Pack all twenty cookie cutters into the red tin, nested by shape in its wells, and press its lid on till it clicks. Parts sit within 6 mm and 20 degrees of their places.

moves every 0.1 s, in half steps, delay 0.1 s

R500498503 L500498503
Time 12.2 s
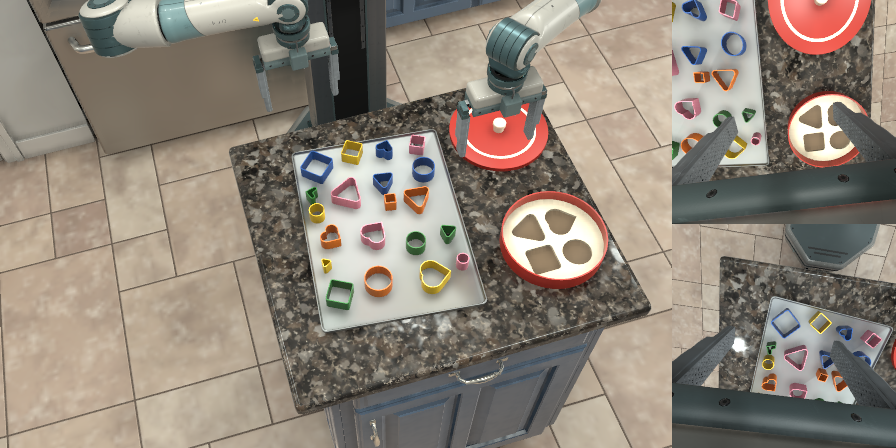C557 R462811526500600500596500526128e379757531 L558812494500600500596500527128e605762562

B500499496
B500498487
B501496474
L497498503 B501493461
B501490449
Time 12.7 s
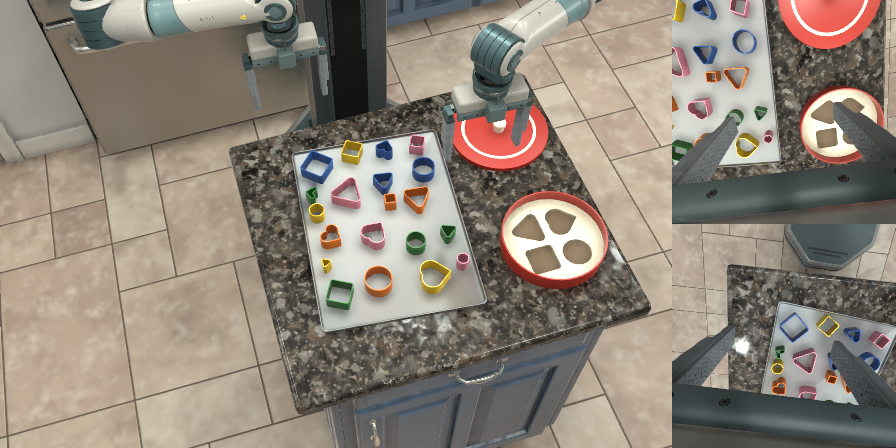C557 R454811527500600500598500521128e373757535 L548812489500600500598500521128e600762557

B501489440
B501488433
B501487428
B501487426
B501488427
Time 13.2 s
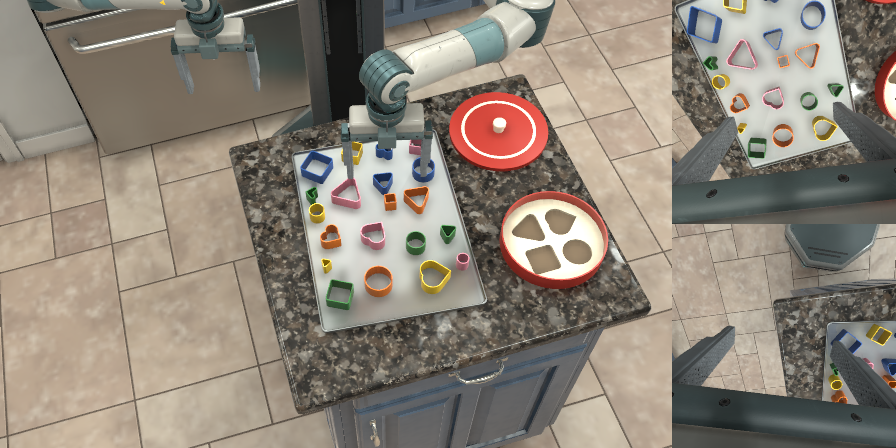C557 R421811535500600500600500499128e342757563 L504813478500600500600500499128e569762532

B501488429
B501488434
B501490442
R504498501 B500492453
B500493464
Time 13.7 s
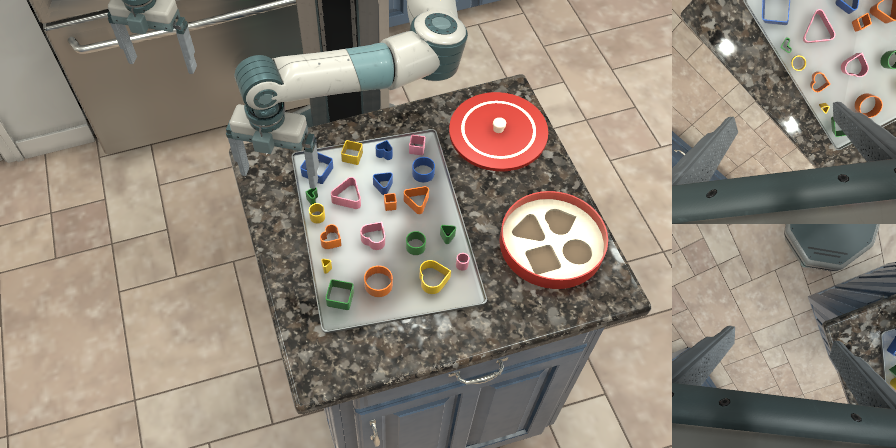C557 R384811556501600500596499472128e318757601 L449812479501600500596499472128e529762513

B501495476
hold
hold
hold
hold
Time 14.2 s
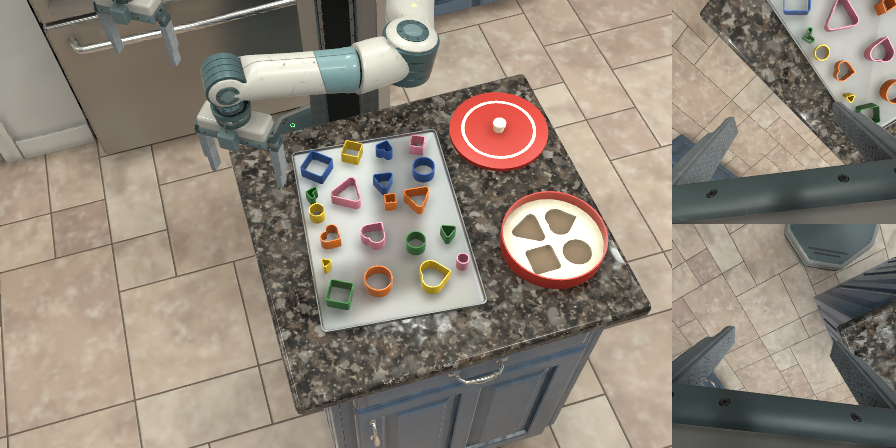C557 R378811561500600500594500466128e312757613 L438813480500600500594500467128e516762510

hold
hold
hold
hold
hold
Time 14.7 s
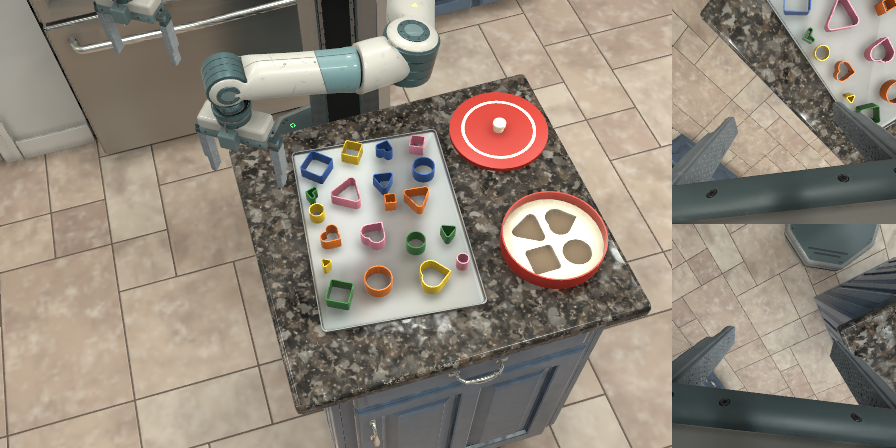C557 R378811561500600500594500466128e312757613 L438812480500600500594500467128e516762510

L516504504500496500500
L528512508500494500460
L552526512500488500460
L574538516500484500460
L596548521500480500460
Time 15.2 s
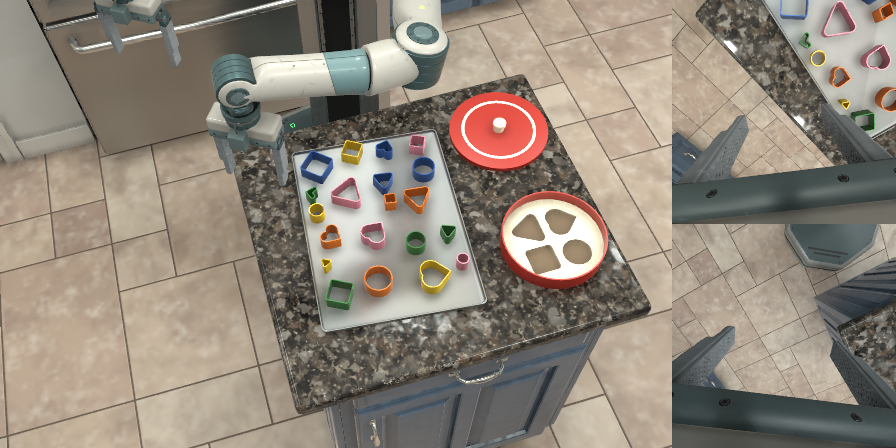C557 R378811561500600500594500467128e312757613 L441814481501600500595500470098e520763509

L611556524500480500460
L621562525501480501480
L623564528501480501500
L623564528501480501500
L623562528501480499500
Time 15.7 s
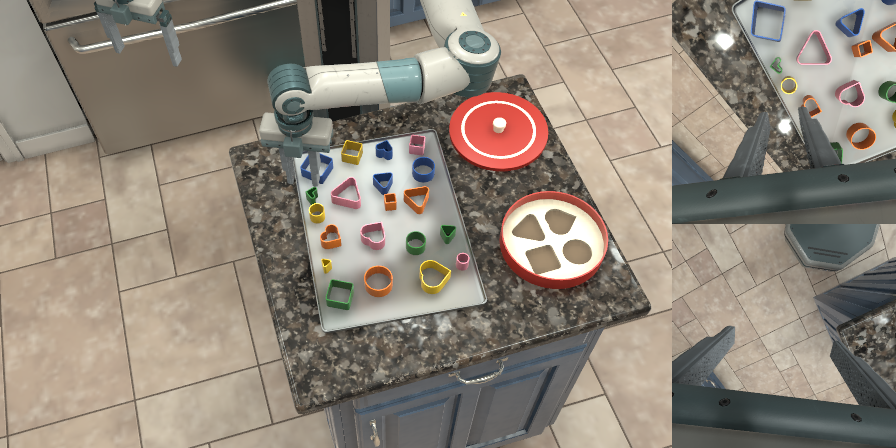C557 R378811561500600500594500467128e312757613 L465828486500600500599500485039e543771511

L622564527501480499500
L621564528501480499500
L622564527500480500500
L619562527500480500500
L609556525500480500500
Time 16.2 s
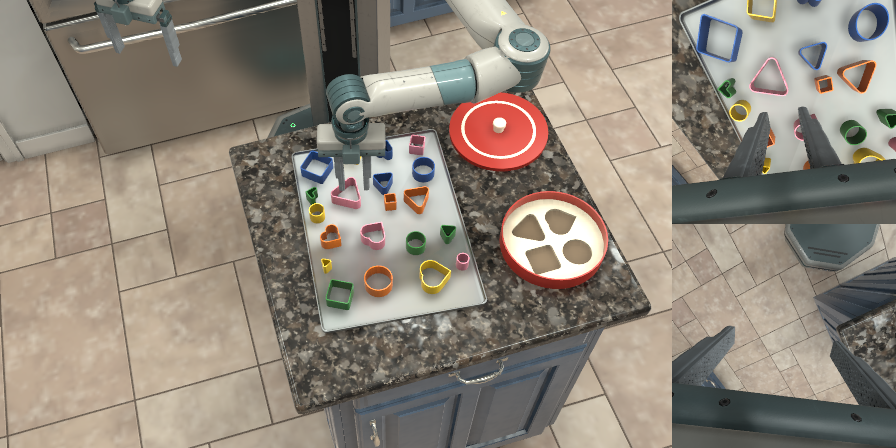C557 R378811561500600500594500467128e312757613 L490841491500600499600500499039e568779519

L592548523501484499500
L568534516501486499500
L545522511
L524512507500494500500
L511504506
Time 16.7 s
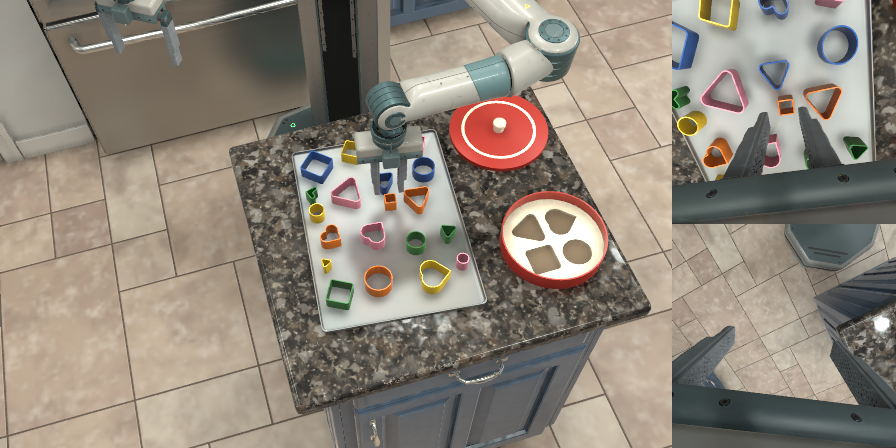C557 R378811561500600500594500467128e312757613 L506850494500600500600500509039e584783528

hold
hold
L500498503
hold
hold
hold
L499496504
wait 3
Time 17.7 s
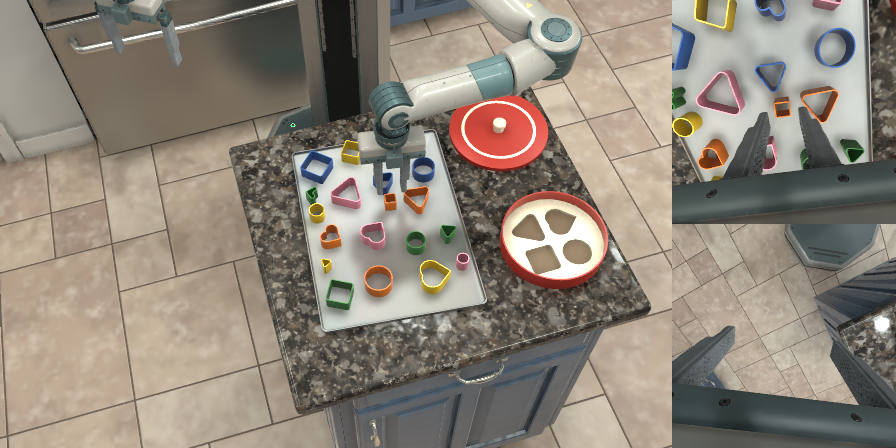C557 R378811561500600500594500467128e312757613 L507850495500600500599500510039e585783529

hold
L499510501500502500494e497498497
L499522501
L499536501
L499542501
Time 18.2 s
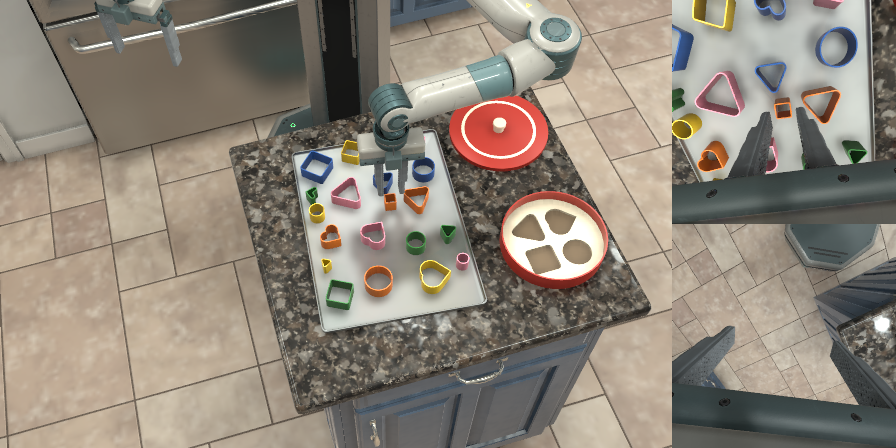C557 R378811561500600500594500467128e312757613 L507852495500600500600500510033e585783529

L499544501
L500540500
L501532501
L501522501500500500491
hold
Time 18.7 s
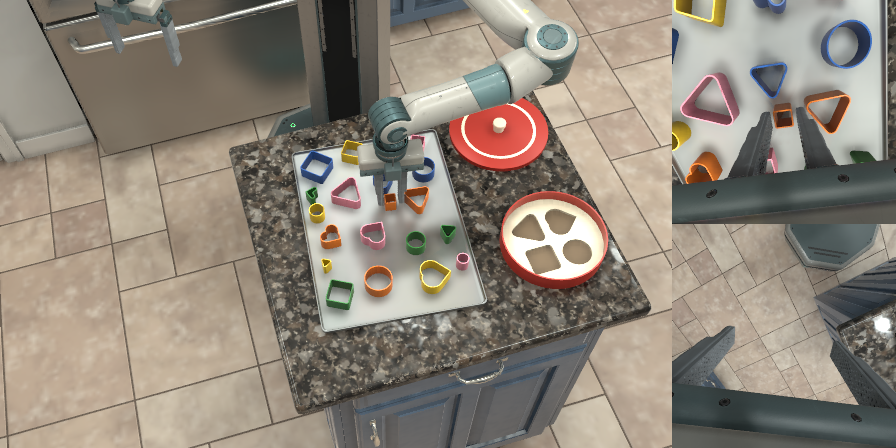C557 R378811561500600500594500467128e312757613 L507860495500600500600500509033e584787529

L500506503500500500494
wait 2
L500498503
L500488503
L500458503
L503426500500498500500
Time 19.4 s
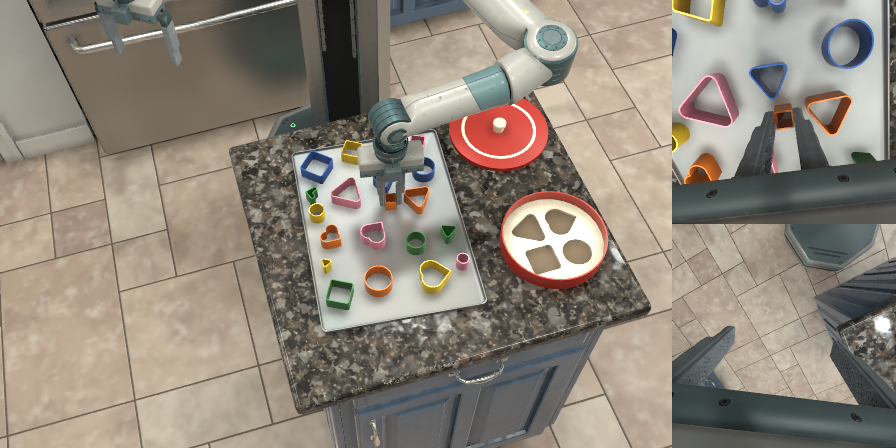C557 R378811561500600500594500467128e312757613 L507861495500600500600500509024e584787529

L511422497500488500500
L525438491500476500500
L548460480500458500500
L570474468500444500500
L593484459500434500500
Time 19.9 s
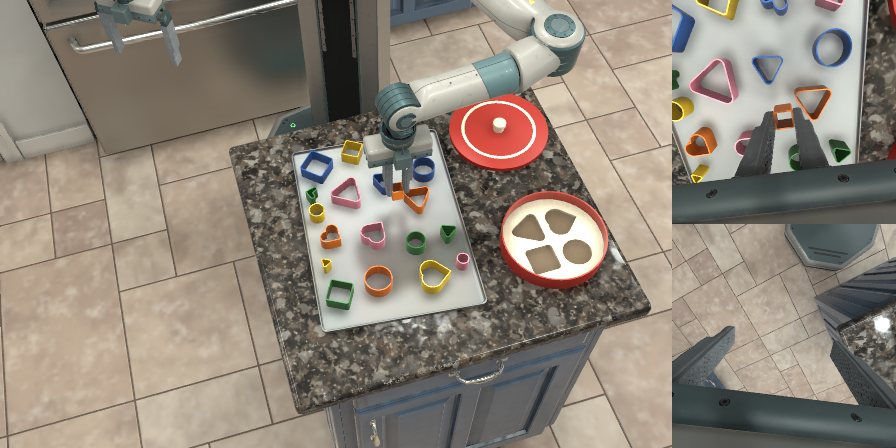C557 R378811561500600500594500467128e312757613 L512848492500600500597500525024e587782531

L605490452500432500500
L615494448499430499500e544486538
L618496445499430499500
L618496445499430499500
L618496445499430499500
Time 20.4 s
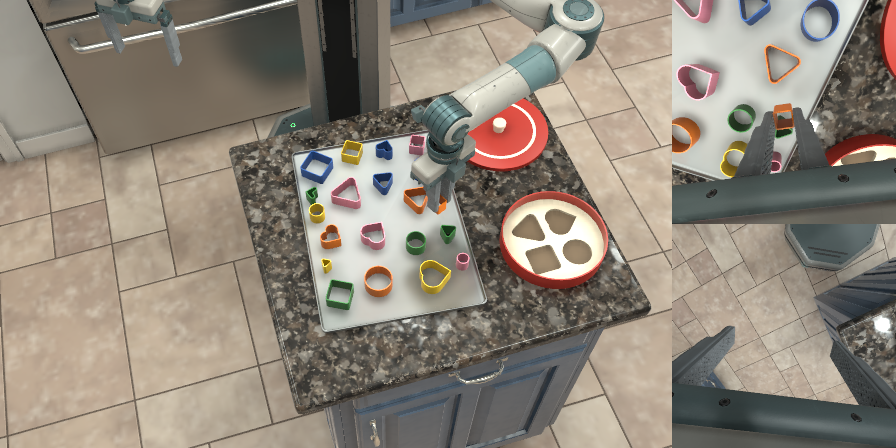C557 R378811561500600500594500467128e312757613 L531847483500600501577500564024e596780538

L618498445499430499500
L618498445499430499500
L618498445499430499500
L617498446499430499500
L617500446499430499500
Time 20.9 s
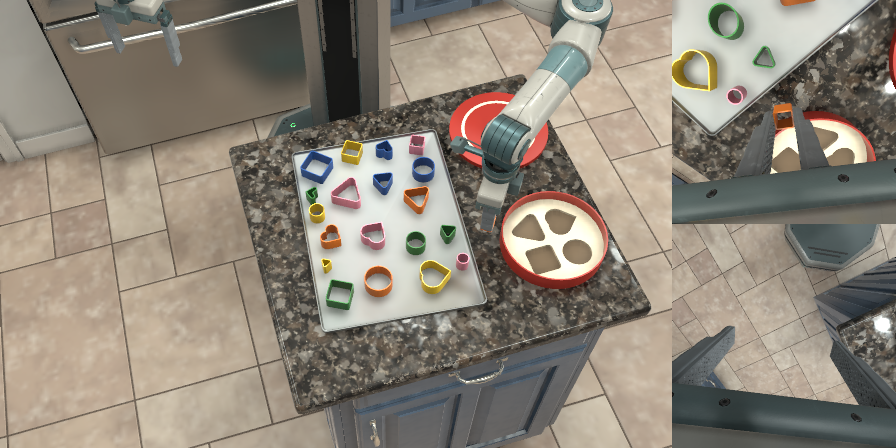C557 R378811561500600500594500467128e312757613 L558847470499600501531499595024e601780543

L615506448499430499500
L605510452499434499500
L590516459497440497500
L565516471497454497500
L542514482497466497500
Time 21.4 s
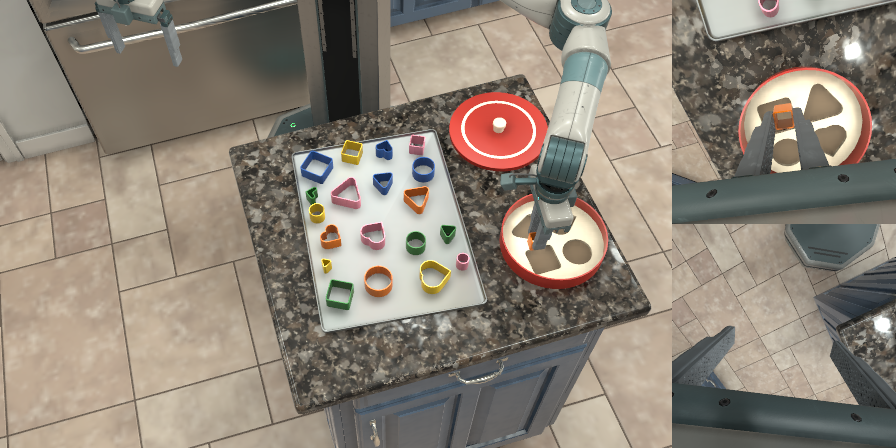C557 R378811561500600500594500467128e312757613 L579849460499600501488499599024e600780542

L523506491
hold
hold
L499498501500498500500
hold
hold
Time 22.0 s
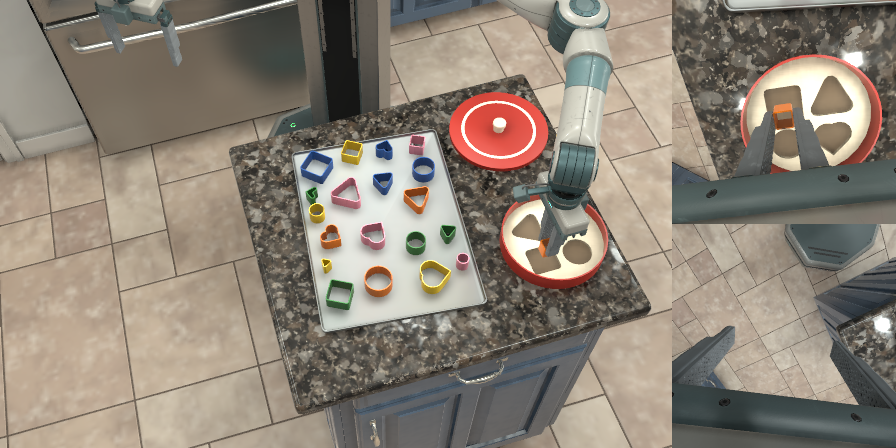C557 R378811561500600500594500467128e312757613 L585851457500600500473500596024e599781542

hold
hold
hold
L497494503
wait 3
L497504503
L496514504500502500500
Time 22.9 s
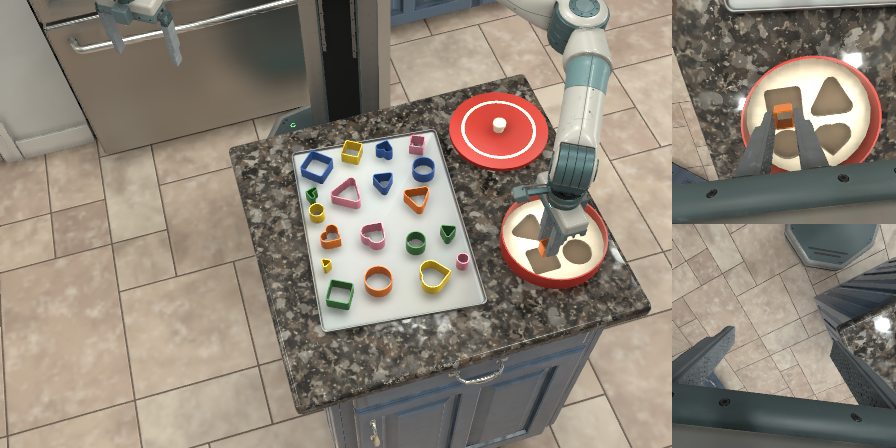C557 R378811561500600500594500467128e312757613 L584851457500600500473500596024e599781542

L496526504e493506493
L497532503e491508492
L499534504e491508489
L500534503
L500526503
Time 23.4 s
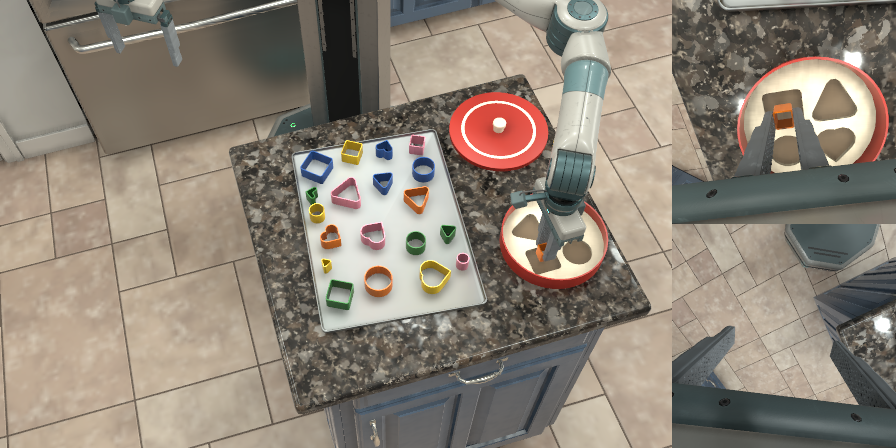C557 R378811561500600500594500467128e312757613 L584856457500600500474500597024e599782541

L499518501
L497510503
hold
hold
hold
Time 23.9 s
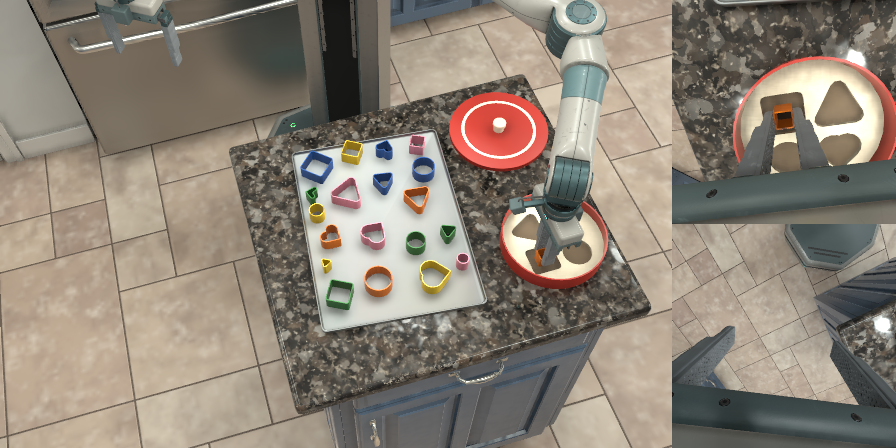C557 R378811561500600500594500467128e312757613 L584860457500600500474500597024e598783541

hold
L500496503500500500510
L500496503500500500506
hold
hold
L497494503
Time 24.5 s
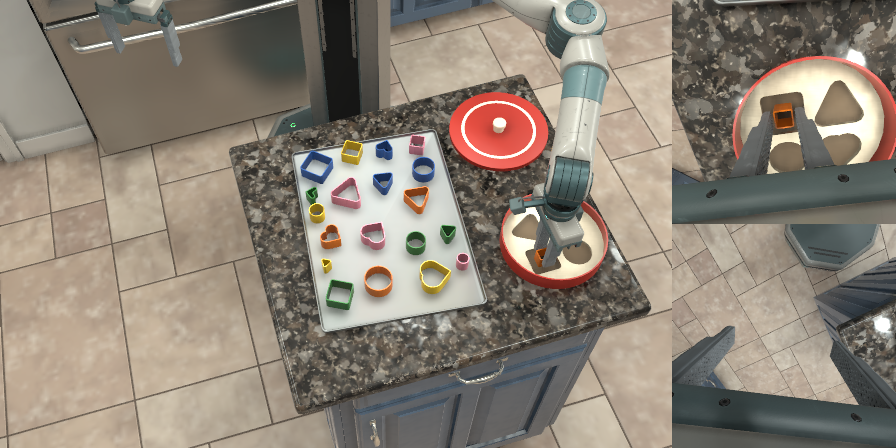C557 R378811561500600500594500467128e312757613 L584860457500600500474500597030e598783541

L497492503
L497474503
L500446503
L496430507
L488434519500504500500
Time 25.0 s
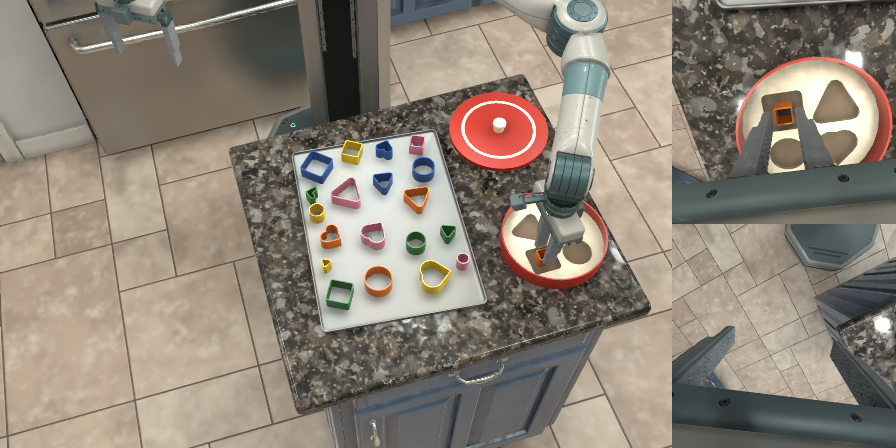C557 R378811561500600500594500467128e312757613 L584856457500600500474500597030e599782541

L474448536500508500512
L458464554500512500500
L443476573500516500500
L432484590500516500500
L422490600501518501500
